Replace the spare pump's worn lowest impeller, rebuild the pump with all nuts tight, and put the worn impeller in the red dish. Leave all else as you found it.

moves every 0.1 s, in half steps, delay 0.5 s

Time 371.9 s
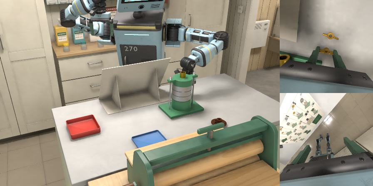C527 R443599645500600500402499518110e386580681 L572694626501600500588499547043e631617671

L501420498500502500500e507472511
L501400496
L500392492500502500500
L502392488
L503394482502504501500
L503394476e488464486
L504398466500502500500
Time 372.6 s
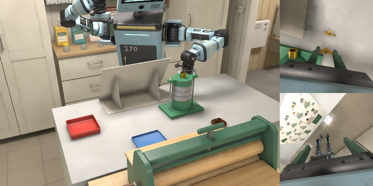C527 R443599645500600500402499518110e386580681 L572681626500600500589500546043e632614672

L506402454500502500500
L509414436501504498500
L512430422
L512450414498502499500
L513470416498502499500e460478460
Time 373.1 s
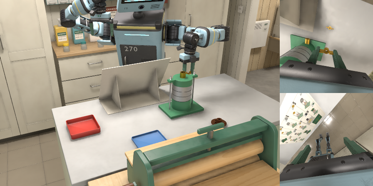C527 R443599645499600500402499518110e386580681 L573652621500600500590500544043e631606672

L511506438e471490472
L507530463498502499500e489504488
L505528483
hold
hold
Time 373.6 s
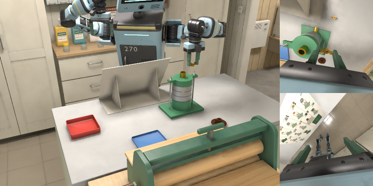C527 R443599645499600500402499518110e386580681 L575632602500600501591500542043e622598662

hold
hold
L500502500
L498502499
hold
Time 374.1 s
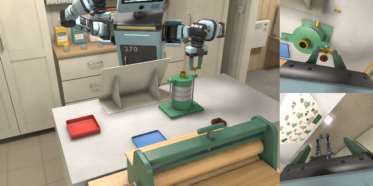C527 R443599645499600500402499518110e386580681 L577636595500600500591500541043e618597658

hold
hold
L502502501
L502504501
L502508501
L500510500
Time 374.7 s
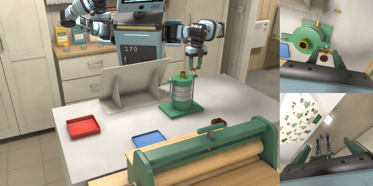C527 R443599645500600500402499518110e386580681 L577636595500600500591500541043e618597658

L500512500
L500512500
L500500500
hold
hold
hold
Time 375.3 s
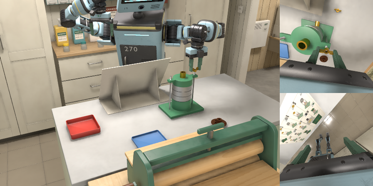C527 R443599645500600500402499518110e386580681 L577638595500600500591500541043e618598658

hold
hold
hold
L500504500
L500508500
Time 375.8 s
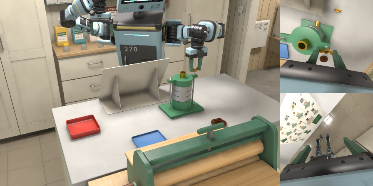C527 R443599645500600500402499518110e386580681 L577638595500600500591500541043e618598658

L500512500
L500518500
L500522500
L501500498
hold
hold
L499500502
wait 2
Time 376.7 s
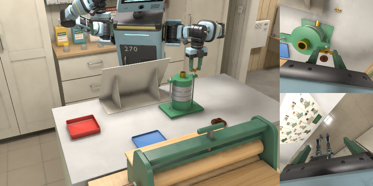C527 R443599645500600500402500518110e386580681 L577638595500600499591500541043e618598658

L500502500
L500504500
L500506500
hold
hold
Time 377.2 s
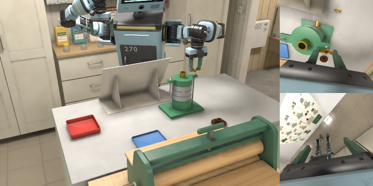C527 R443599645500600500402500518110e386580681 L577638595500600500591500541043e618598658

hold
hold
L499506502
L502506501
L503506499
L501506498
hold
L499506497
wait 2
L498506499
L497506501
hold
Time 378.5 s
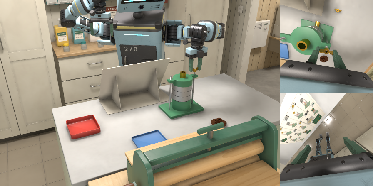C527 R443599645500600500402500518110e386580681 L577638595500600500591500541043e618598658

L501504503
L500502500
L498502499
L498504499
L498506499
L500506500
L500506500
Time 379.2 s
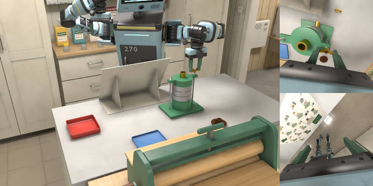C527 R443599645500600500402499518110e386580681 L577638595500600500591500541043e618599658

L500506500
L500506500
L500506500
L501506498
L501506498
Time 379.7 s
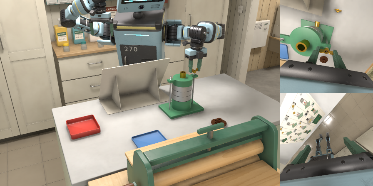C527 R443599645499600500402499518110e386580681 L576639595500600500591500541043e618599658

L500504500
L500504500500500500500
L498504499
L500506500
L500508500502500501500
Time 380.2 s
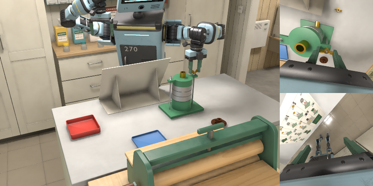C527 R443599645499600500402499518110e386580681 L576641595500600500591500541043e619600658

L500510500503500499500
L500508500
hold
L500506500
hold
L501500498500500500500
hold
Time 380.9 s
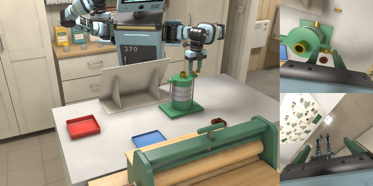C527 R443599645500600500402500518110e386580681 L577641595501600501591499541043e618600658

hold
hold
hold
L500500500
L500500500499500502500
hold
hold
hold
L498500499
hold
hold
L500500500499500502500
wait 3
L500500500499500502515
L503500499
L515500484
L529502473
L528502484
L520500504498500499500
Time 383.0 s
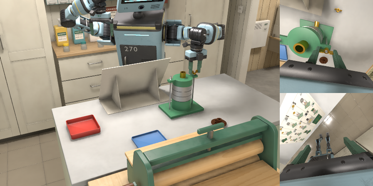C527 R443599645500600500402499518110e386580681 L577641595500600501591500541043e619600658

L501500523
L483500535
L479500540
L486500544
L508500542502500501500
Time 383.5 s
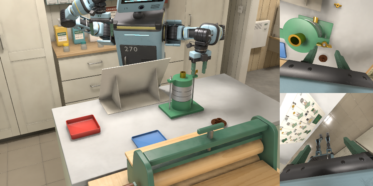C527 R443599645499600500402499518110e386580681 L582642592499600500591500541058e618601658

L530500532502498501500
L542500513
L544500493
L537500476e498492499
L524502463500498500500e489490488
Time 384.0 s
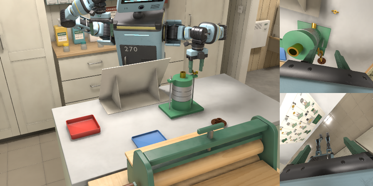C527 R443599645500600500402500518110e386580681 L579642601500600499591500541058e623602663

L507500456
L493502456
L473500466
L459500483
L458500506498498499500
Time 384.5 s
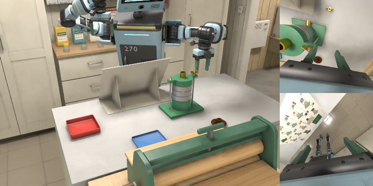C527 R443599645499600500402500518110e386580681 L589642601499600500591500542058e627603667

L463500524
L474502538
L484500543
L505500544
L527500534
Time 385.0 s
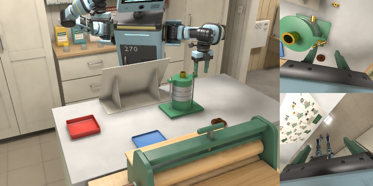C527 R443599645499600500402499518110e386580681 L583642593500600500590500543057e621601660

L541502515502498501500
L545500497
L538500478
L525502466e491494489
L511502457e481486480
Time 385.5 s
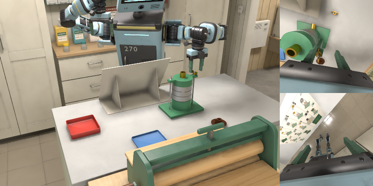C527 R443599645500600500402500518110e386580681 L580642603500600499590501543058e624602664

L498500453499498497500e473488471
L478498464
L463502478
L470502489
hold
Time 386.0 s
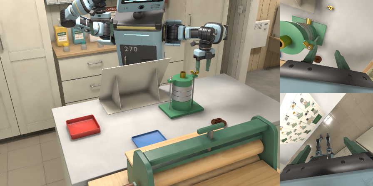C527 R443599645500600500402500518110e386580681 L589642600499600500590501544058e626603666

R500500500
L500500500
L497500501
L487500515
L475500528
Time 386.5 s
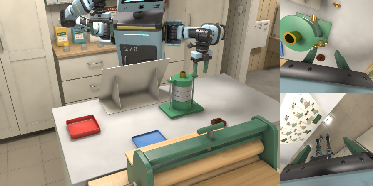C527 R443599645499600500402499518110e386580681 L583642593500600500590500544058e620601659

L475500540500498500500
L482500545
L504500541
L525500535
L540500519
L546500502502500501500
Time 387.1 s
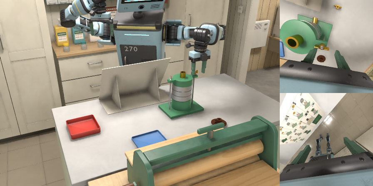C527 R443599645499600500402499518110e386580681 L581642595500600500589500545058e621601660

L539500483502498501500
L527502467
L512502455
L500502454e475488471
L480500462498498499500e473488471
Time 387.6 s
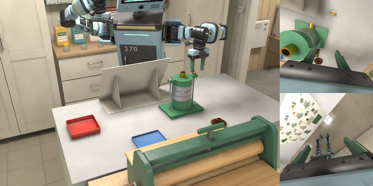C527 R443599645500600500402500518110e386580681 L583642604500600499589500545058e627603667

L463498478e475488473
L458498500
L460500521
L468500534
L479500542
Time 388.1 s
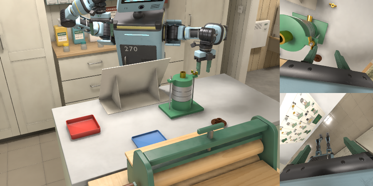C527 R443599645499600500402499518110e386580681 L589643596499600500589500546057e624602663

L500500542502498501500
L522500536
L539500523
L546500506500500500500
L540500485
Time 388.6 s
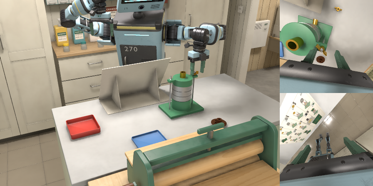C527 R443599645499600500402499518110e386580681 L580643597500600499588500547058e622601661

L528502469
L516502457
L504502453500498500500
L481500461
L464500474e473484473
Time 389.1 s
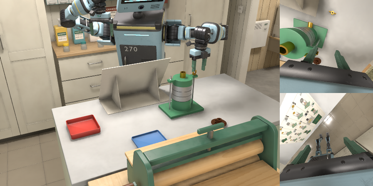C527 R443599645500600500402500518110e386580681 L585643604500600500588500548058e627603668

L463500491e484490485
L468500503e494496494
L472502502
L475498494
L476498503
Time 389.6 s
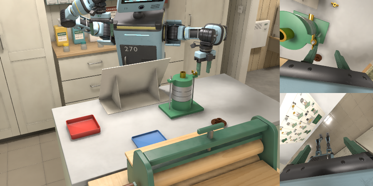C527 R443599645499600500402499518110e386580681 L588643595499600501588500548057e623603662

L479500512
L488500511
L496500505
hold
hold
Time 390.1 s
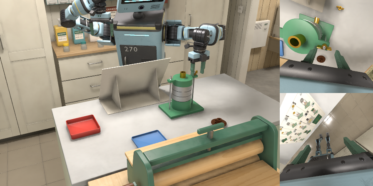C527 R443599645499600500402499518110e386580681 L579643593500600500588500548058e619601658

hold
L500496500
L499478502
L498462508
L492472531
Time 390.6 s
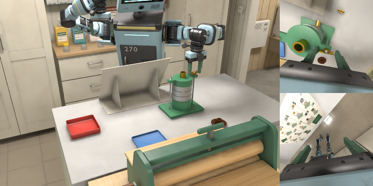C527 R443599645499600500402499518110e386580681 L576643595499600500588501548058e619601659

L486496558500502500500
L482522578
L479538588500502500500e538514541
L476550589500504500500
L477558587502504501500
L480568578502504501500
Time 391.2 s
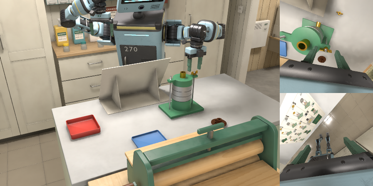C527 R443599645500600500402500518110e386580681 L576637598500600500588501548058e620599660

L483578568
L487588555502502501500
L488596545502504501500
L492600533500504500500e508522509
L495600524500504500500
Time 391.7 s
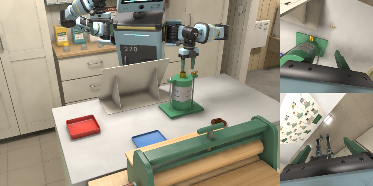C527 R443599645500600500402500518110e386580681 L570648621500600499589500546058e629604670

L496588511
L498570506
L499540502
L500514500
L500502500500502500500
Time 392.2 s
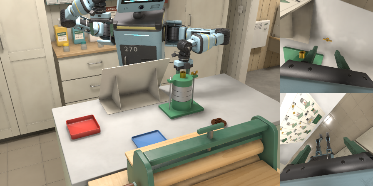C527 R443599645500600500402500518110e386580681 L566672635500600500590500543058e633612674

hold
hold
L500514500
L501528503
L501530503
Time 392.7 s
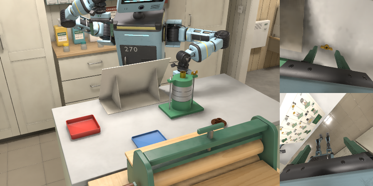C527 R443599645499600500402499518110e386580681 L566688637500600500591500542058e632616673

L500522500
L500514500
hold
hold
L500500500500498500460
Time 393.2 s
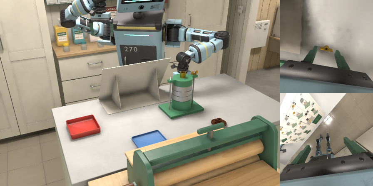C527 R443599645500600500402499518110e386580681 L566691637500600500591500541058e632617673

L500500500500498500460
L500500500500500500460
L500500500500500500460
L500500500500500500490
L500500500500500500490
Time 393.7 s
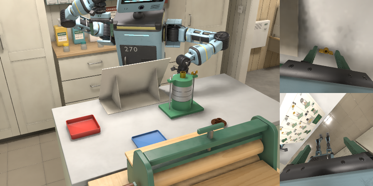C527 R443599645500600500402499518110e386580681 L566694637500600500591500541058e632618673

L500500500500500500490
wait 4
L500478500
L500454500
L499428497
L497412497e506470508
L496400492
L497400491
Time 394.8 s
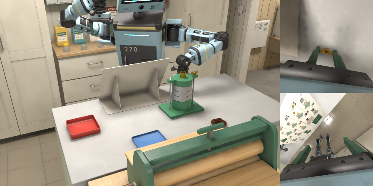C527 R443599645500600500402499518110e386580681 L566694637500600500591500542043e632618672

L494402486
L491402481
L489402474
L485406466e477458472
L480412456
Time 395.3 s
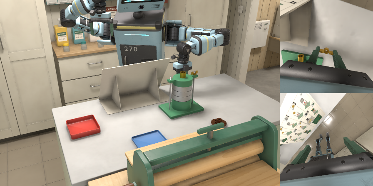C527 R443599645500600500402500518110e386580681 L566671636500600500591500542043e633612675

L477420445
L473436433
L468450421
L465468412e441474448
L461484408e436478451
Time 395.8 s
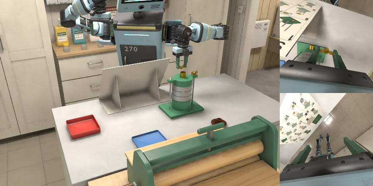C527 R443599645499600500402499518110e386580681 L563645629500600500591500542043e629603670

L460496406e430488449
L462504407e429494453
L463512405e423500453
L464516407e421502459
L471526426e433508467
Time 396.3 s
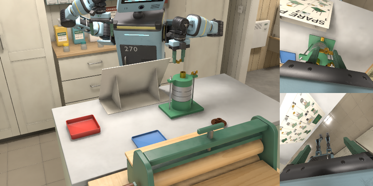C527 R443599645499600500402499518110e386580681 L554631608500600501591500542043e615595656

L481532448e456510480
L491524474e478510489
L499508491
hold
hold
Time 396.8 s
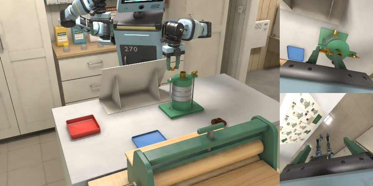C527 R443599645499600500402499518110e386580681 L544632584500600501591500542043e594593643

L500502500
L500506500
L500508500
L500510500
L500510500
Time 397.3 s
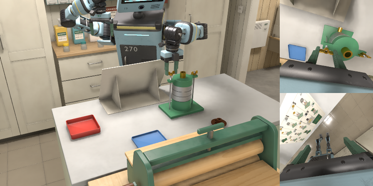C527 R443599645499600500402499518110e386580681 L542636579500600500591500542043e588594640

L500512500
L501514498
L501514498
L501510498
L501510498
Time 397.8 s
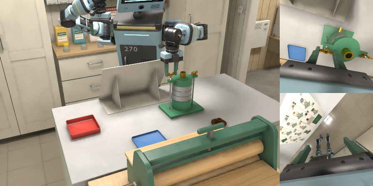C527 R443599645500600500402499518110e386580681 L542638579500600500591500542043e588595640

L501510498
L501512498
L501512498
L501500498
hold
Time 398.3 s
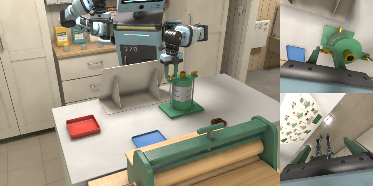C527 R443599645500600500402500518110e386580681 L542641579500600500591500542043e588597640

hold
hold
hold
hold
L501500496500500500515
L498502499
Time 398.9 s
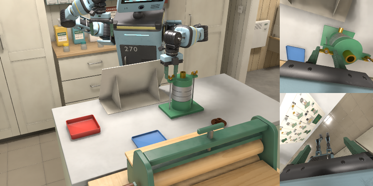C527 R443599645500600500402499518110e386580681 L542641579500600500591500542043e589597640

L486502512
L471500527
L469498518
L478498497
L499502477
L519502466
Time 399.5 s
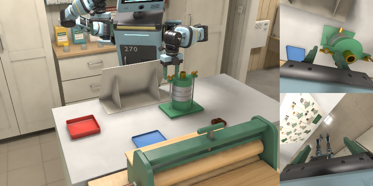C527 R443599645500600500402499518110e386580681 L542642579500600500591500542058e589597640

L521502458
L516502455
L492502460
L470500470
L457500489498500499500
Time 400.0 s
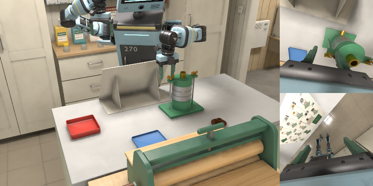C527 R443599645500600500402500518110e386580681 L537642579500600500591500542058e586597639

L456500507
L463500524e505492504
L474500536e523490507
L491498543499498502500
L507498544
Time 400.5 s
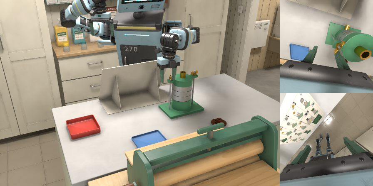C527 R443599645499600500402499518110e386580681 L536642570500600501591500542058e576598636

L527500534
L541500517
L544500495
L537500474
L527502460
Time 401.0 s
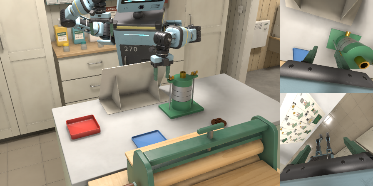C527 R443599645500600500402500518110e386580681 L530642578500600499591500542057e578597636

L516502455
L495502456
L473500466
L459500485
L455500503498498499500
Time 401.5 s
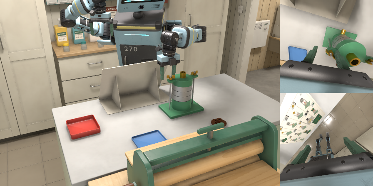C527 R443599645500600500402500518110e386580681 L539642578499600500590501543058e586598639

L462500522e499490502
L475500534
L491500543
L505500545
L522498536
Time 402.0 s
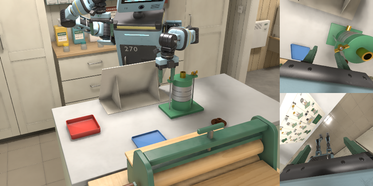C527 R443599645499600500402499518110e386580681 L534642570500600500590500543058e575599635

L540498521
L543500497
L539500475
L529502461
L517502457
